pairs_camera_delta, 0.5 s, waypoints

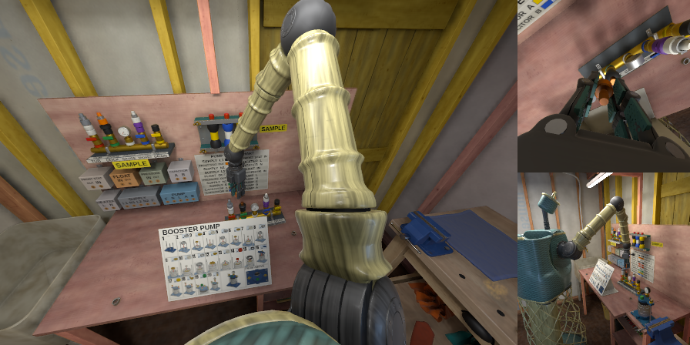R -106 101 884, 1 82 57, 81 33 -49, 26. Base. Head -49 35. Camera 822, 0 -81 -58

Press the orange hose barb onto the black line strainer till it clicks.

position x=+19 y=+25 z=+1 rotation rx=+0.0 ry=+0.2 rz=-0.4 grip=-26 | base forward=+0 left=+0 turn_left=+0.0 | head pan=+0.1 tilt=+0.0
